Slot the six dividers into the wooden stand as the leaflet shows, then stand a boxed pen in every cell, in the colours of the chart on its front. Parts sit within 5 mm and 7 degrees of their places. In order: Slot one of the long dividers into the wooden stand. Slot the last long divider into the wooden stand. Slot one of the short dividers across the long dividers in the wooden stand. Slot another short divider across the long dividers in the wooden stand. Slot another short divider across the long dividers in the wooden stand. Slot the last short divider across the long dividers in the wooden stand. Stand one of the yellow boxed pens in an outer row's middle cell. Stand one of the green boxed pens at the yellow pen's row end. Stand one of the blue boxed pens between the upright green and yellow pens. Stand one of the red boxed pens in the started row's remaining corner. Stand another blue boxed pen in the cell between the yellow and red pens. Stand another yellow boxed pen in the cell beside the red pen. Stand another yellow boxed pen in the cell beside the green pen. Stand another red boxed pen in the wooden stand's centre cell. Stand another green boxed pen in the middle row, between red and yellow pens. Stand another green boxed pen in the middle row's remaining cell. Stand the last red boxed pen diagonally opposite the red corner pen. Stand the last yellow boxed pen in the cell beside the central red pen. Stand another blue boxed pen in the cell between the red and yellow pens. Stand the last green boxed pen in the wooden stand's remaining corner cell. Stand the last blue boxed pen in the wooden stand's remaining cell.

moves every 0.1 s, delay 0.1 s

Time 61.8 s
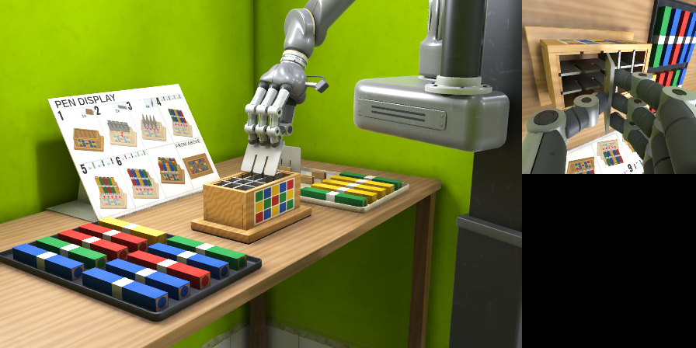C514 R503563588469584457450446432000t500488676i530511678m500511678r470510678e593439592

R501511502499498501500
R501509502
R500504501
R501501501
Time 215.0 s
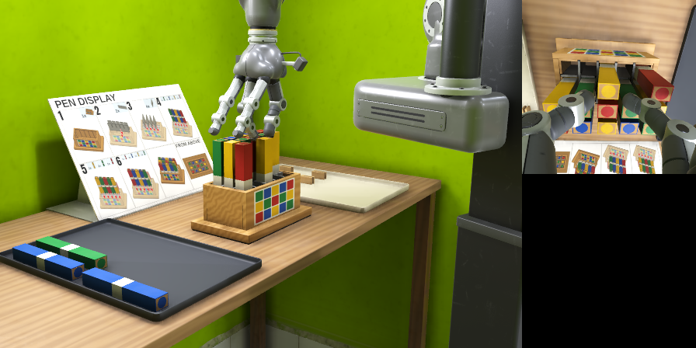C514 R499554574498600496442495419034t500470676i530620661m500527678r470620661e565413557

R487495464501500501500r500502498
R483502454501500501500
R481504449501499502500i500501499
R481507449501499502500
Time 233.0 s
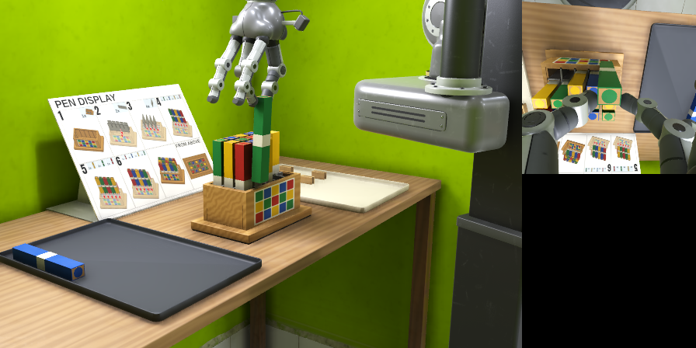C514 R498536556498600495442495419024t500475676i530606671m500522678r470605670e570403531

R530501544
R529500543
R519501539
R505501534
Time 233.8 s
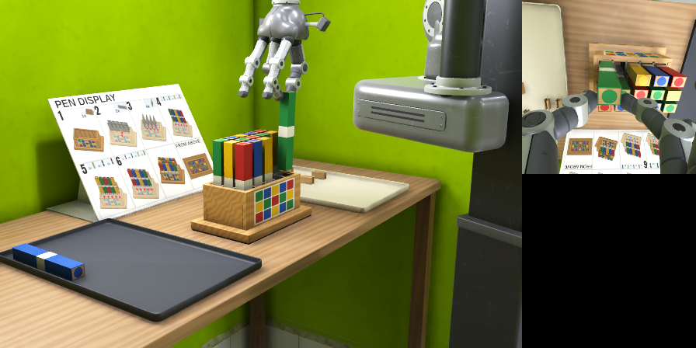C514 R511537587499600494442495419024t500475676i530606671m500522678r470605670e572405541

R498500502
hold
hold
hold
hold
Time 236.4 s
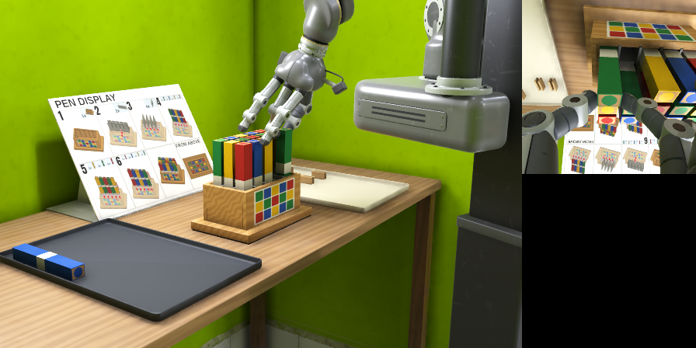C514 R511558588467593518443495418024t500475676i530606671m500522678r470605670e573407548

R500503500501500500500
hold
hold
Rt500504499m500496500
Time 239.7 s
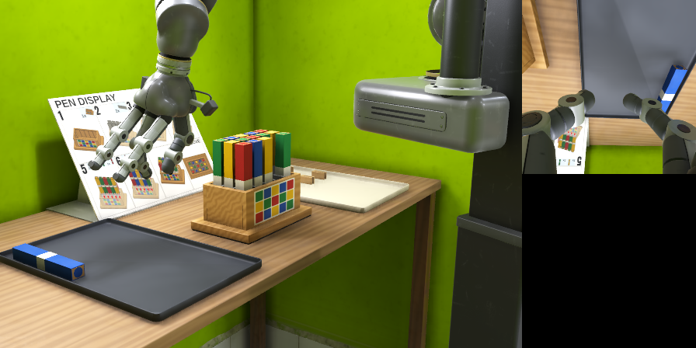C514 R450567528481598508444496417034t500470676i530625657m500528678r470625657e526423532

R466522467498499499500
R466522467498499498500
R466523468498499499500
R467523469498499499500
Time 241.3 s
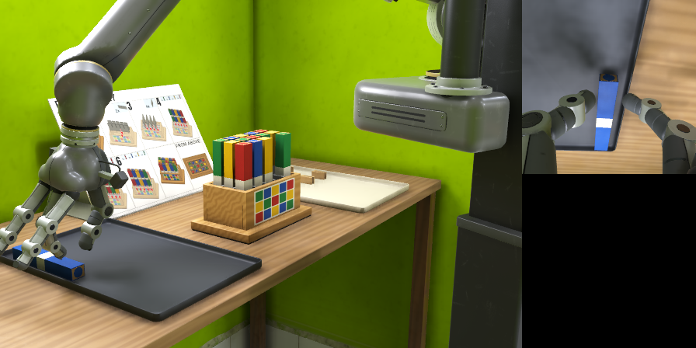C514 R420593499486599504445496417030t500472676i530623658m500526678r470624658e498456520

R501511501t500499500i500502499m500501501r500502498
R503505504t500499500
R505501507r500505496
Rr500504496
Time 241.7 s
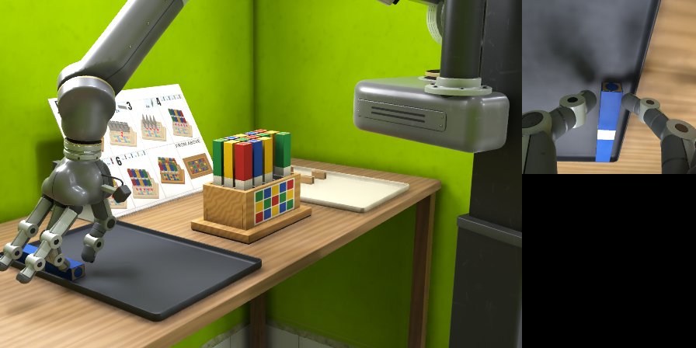C514 R421598500486599504445496416030t500472676i530625656m500526678r470622659e496459520

R501501501r500502498
R499505498
R498508498
R499507499
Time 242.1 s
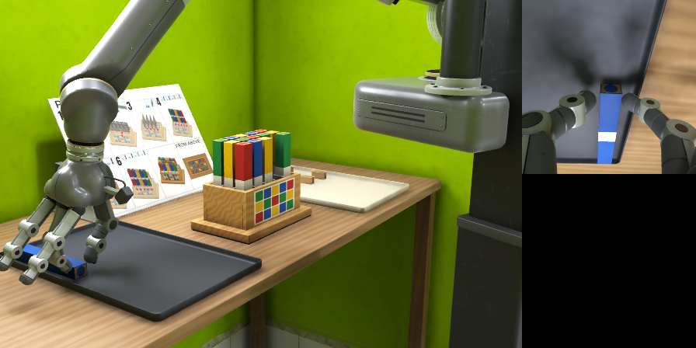C514 R421599501486599504445496417031t500472676i530625657m500526678r470625657e496459521

R500504499
hold
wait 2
Rt500505500m500495500
hold
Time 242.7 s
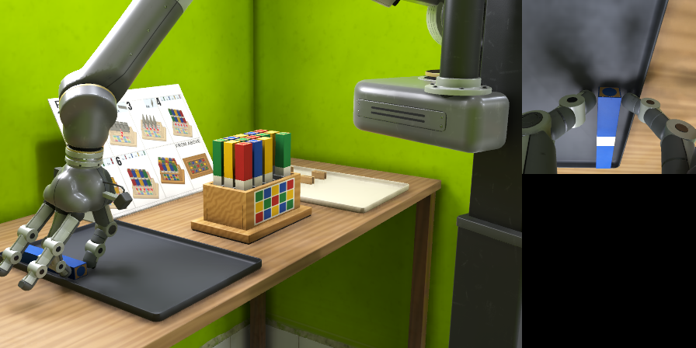C514 R421601500486599504445496416031t500472676i530625657m500526678r470625657e495461520

hold
Rt500501499i500499501m500496498r500498501
Rt500502499i500495504m500493497r500493506
Ri500493506r500493506
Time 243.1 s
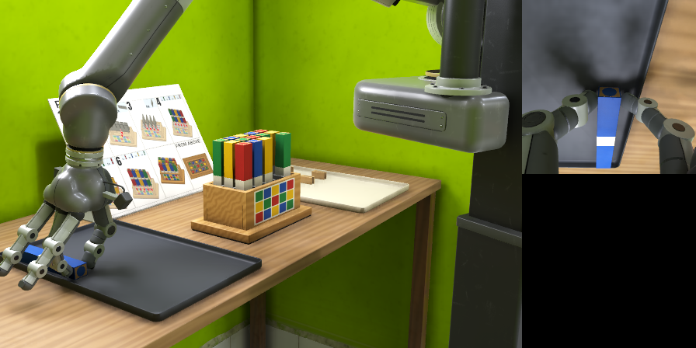C514 R421601500486599504445496416025t500475676i530625657m500523679r470625657e495461520

R499489501t500505499i500493506r500492506
R498470502i500492506m500494499r500492506
R497454503i500495504r500492506
R495447504i500497502r500492505
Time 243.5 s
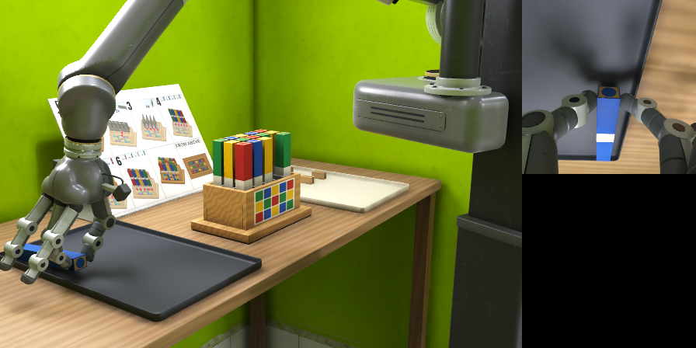C514 R420595500486599504445496416024t500475676i530616664m500522678r470614665e497457521

R489446507t500504499i500497502
R483449512
R486452517499501499500i500497502r500498501
R496454522
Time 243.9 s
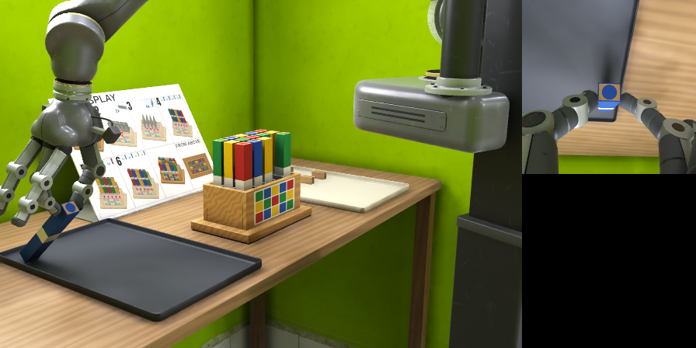C514 R415572504486599504445496416024t500475676i530612667m500522678r470606670e503446524

R514460524499501498500i500497502
R534471521498501497500
R546480519498501497500
R550484517499501497500
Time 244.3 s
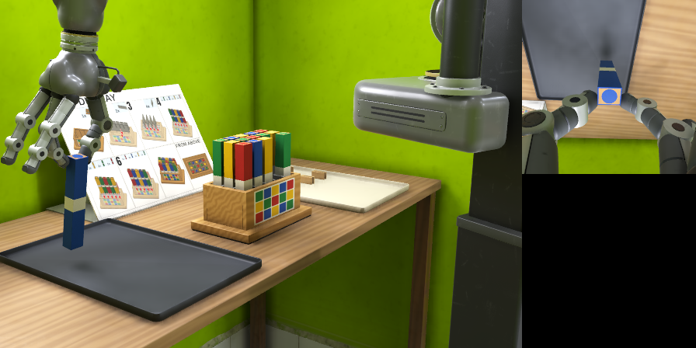C514 R421555513488599502444495417024t500475676i530609669m500522678r470605671e512435531

R551486517499500497500
R552486516498500496500
R552486517498501496500
R552486516498501497500
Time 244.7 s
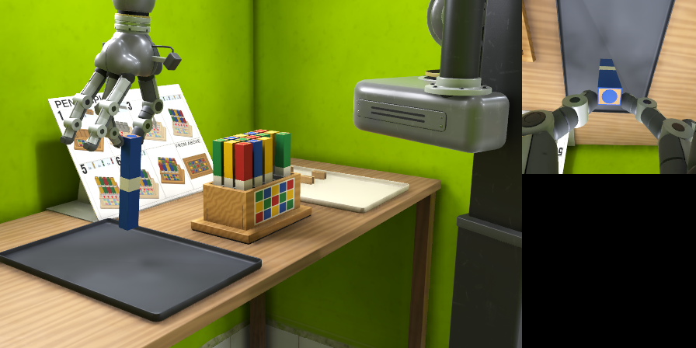C514 R443548521491600500444495418024t500475676i530609670m500522678r470605671e529421535

R552486516498501496500
R552486516498501496500
R551487518498501496500
R551487520498501496500
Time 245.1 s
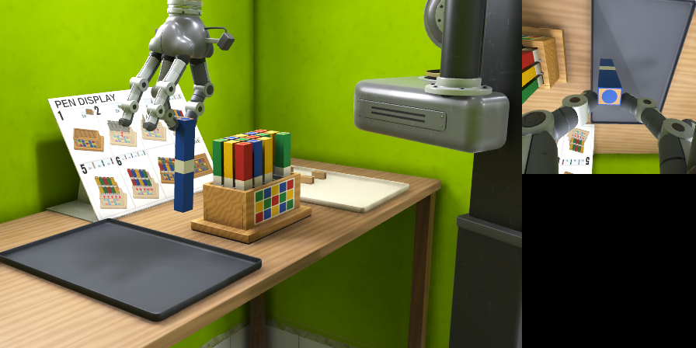C514 R466541528495600497442495418024t500475676i530608670m500522678r470605671e547411535

R549489524
R546492530499500497500
R542495536
R537498541
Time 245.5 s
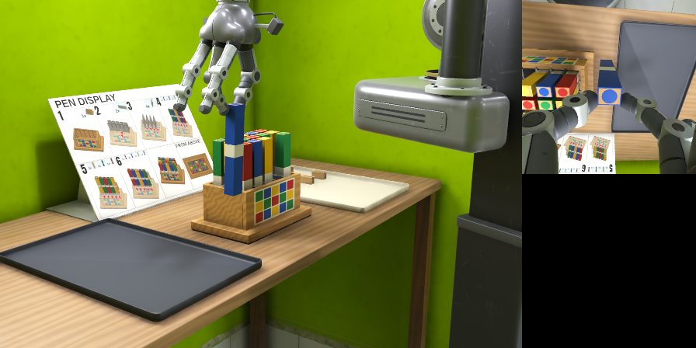C514 R485537537497600496442495419024t500475676i530608670m500522678r470605671e565404529

R535499544
R533500545
R530501546
R527502547
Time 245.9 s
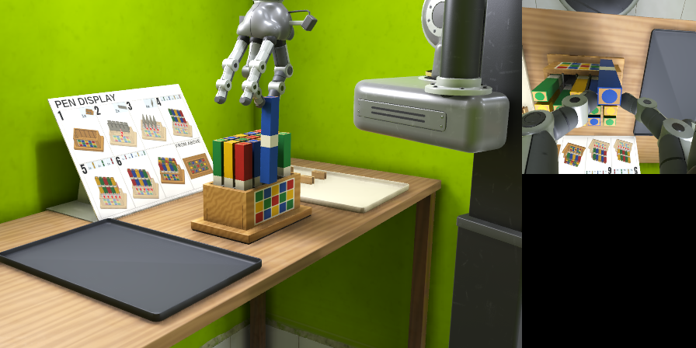C514 R502536555498600495442495419024t500475676i530608670m500522678r470605671e572402527

R515502543
R497501535
R487501525
R487501515
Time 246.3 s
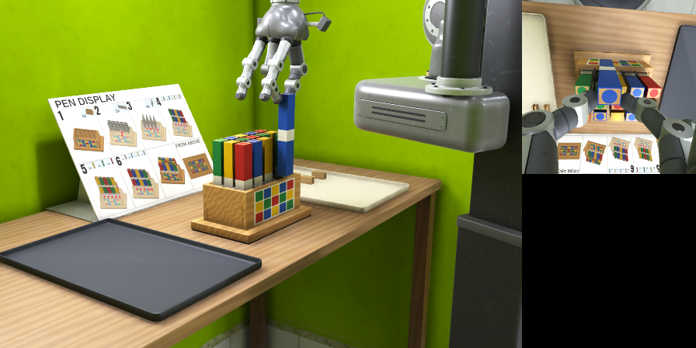C514 R510536576499600494442495419024t500475676i530608670m500522678r470605671e571404534

R492500508
R496499504
R498500501
hold
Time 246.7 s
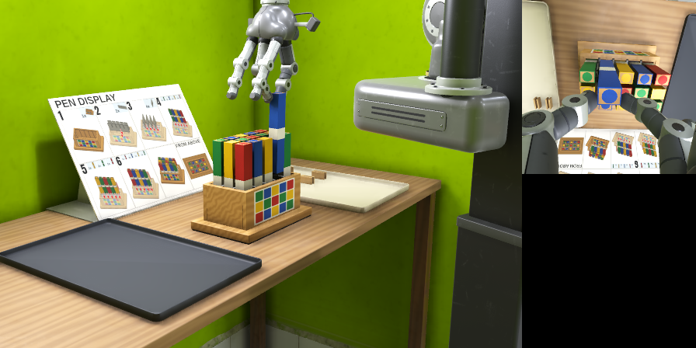C514 R506537580499600495442495419024t500475676i530608670m500522678r470605671e569405539

hold
hold
hold
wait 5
R501504499
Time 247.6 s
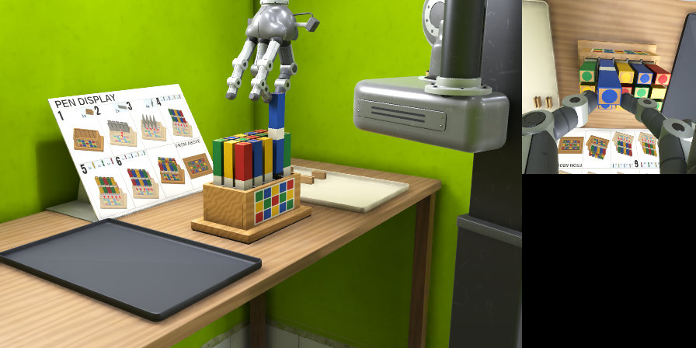C514 R505537580499600495442495419024t500475676i530608670m500522678r470605671e568405539

R500509499
R497510501
R495509503
R498507502
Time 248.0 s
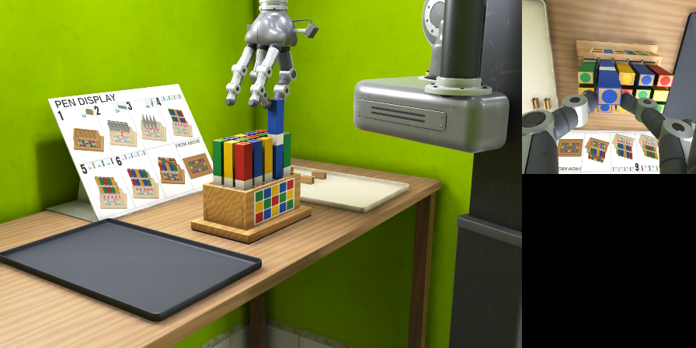C514 R505540581499600495442495419024t500475676i530608670m500522678r470605671e567406541

R502504499
hold
R501500500
hold
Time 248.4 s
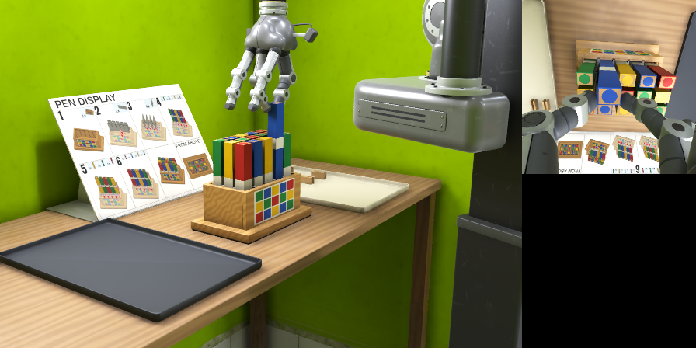C514 R505542580499600495442495419024t500475676i530608670m500522678r470605671e566407542

hold
R499516500
R499530501
R499529502
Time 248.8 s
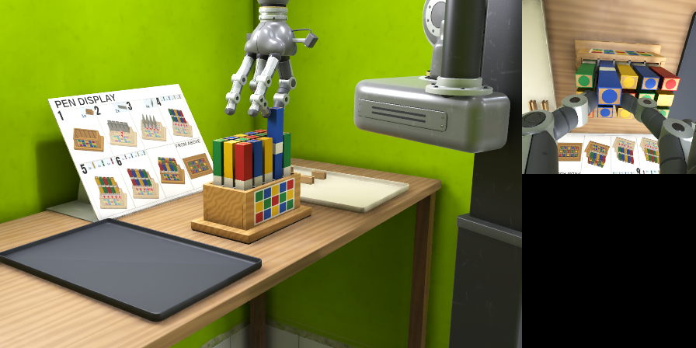C514 R505547580499600495442495419024t500475676i530608670m500522678r470605671e565407544

R499519501
R500509498500500500500
R500503499
hold
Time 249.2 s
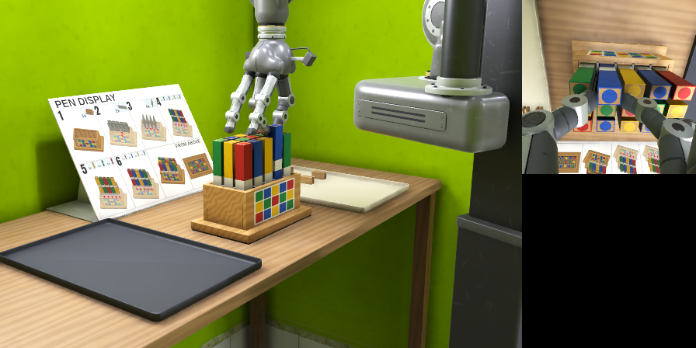C514 R504554581500600495442495419024t500475676i530608670m500522678r470605671e561411550

hold
Rt500503499m500495499
Rt500501500m500498500
Rt500499500m500501500
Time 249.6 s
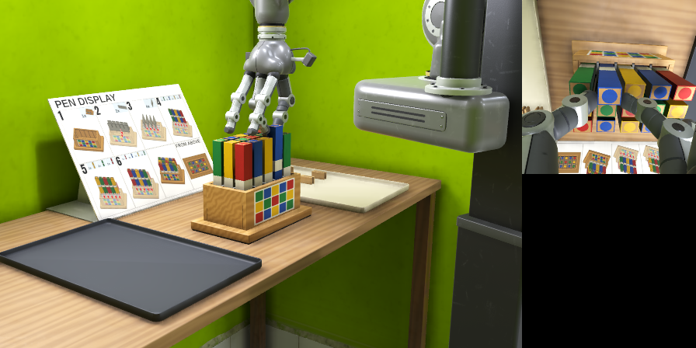C514 R504554581499600495442495419024t500475676i530608670m500523679r470605671e561411550

Rt500498500m500502500
Rt500496500m500503500
Rt500495500m500504500
Rt500494500i500508494m500506499r500509494
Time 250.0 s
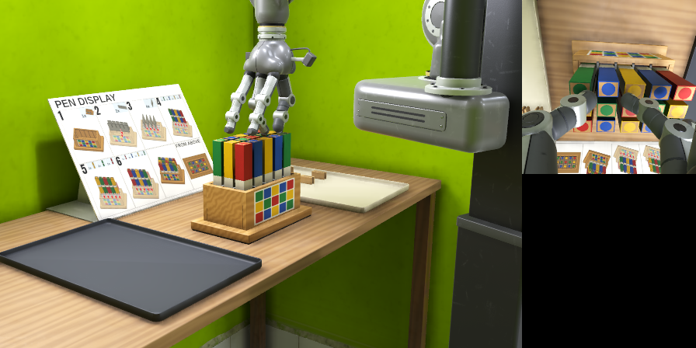C514 R504554581499600495442495419030t500472676i530608670m500525679r470605671e561411550

Rt500496500i500512491r500513492
Ri500512491r500515490
Ri500509493r500510492
R500498500r500505495
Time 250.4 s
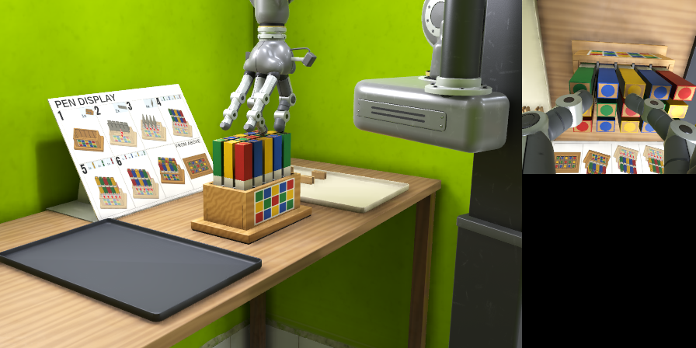C514 R504554581499600495442495419039t500468676i530621661m500530678r470620661e561411550

R500487500i500502498r500503497
R503475499i500501499
R513469491
R524470482i500503497
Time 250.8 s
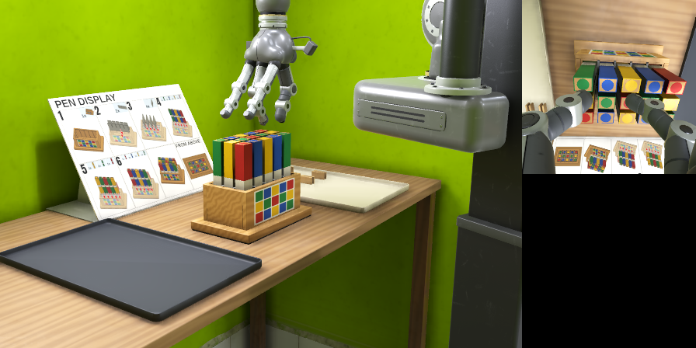C514 R505548581499600495442495419040t500468676i530622659m500531678r470620661e564409547

R529472479r500505496
R528474480
R521481485r500503497
R513489490
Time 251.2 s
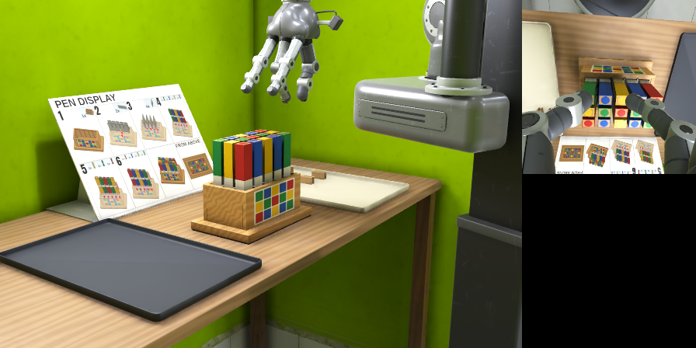C514 R517534572499600495442496419040t500468676i530622659m500531678r470624657e575402528

R506495496
hold
hold
R500500500
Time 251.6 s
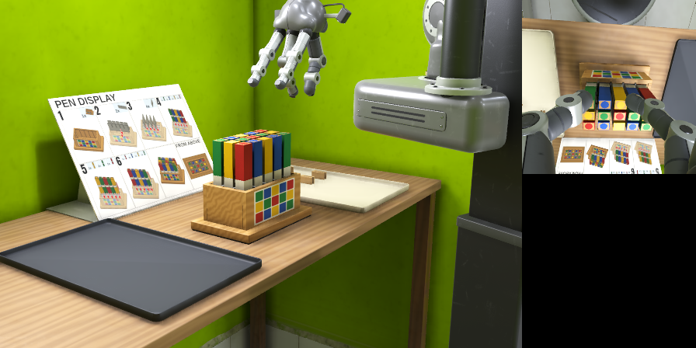C514 R520532570499600495442495419040t500468676i530622659m500531678r470625657e578401522

hold
hold
hold
hold
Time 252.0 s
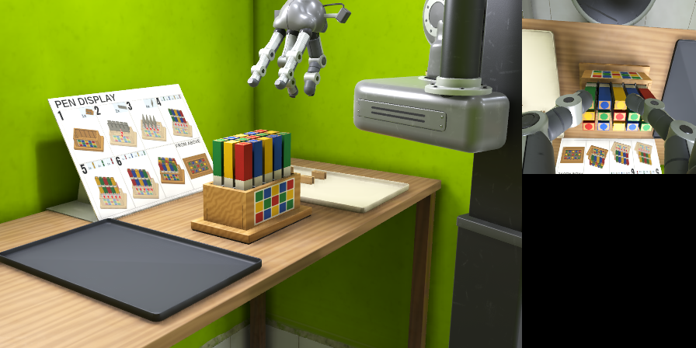C514 R520532570499600495442495419040t500468676i530622659m500531678r470625657e578401522

hold
hold
hold
hold
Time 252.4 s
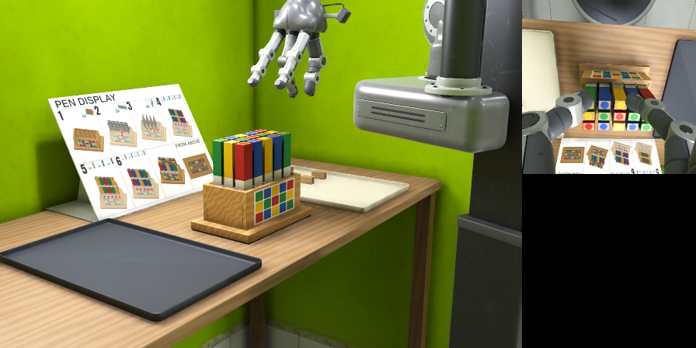C514 R520532570499600495442495419040t500468676i530622659m500531678r470625657e578401522

done
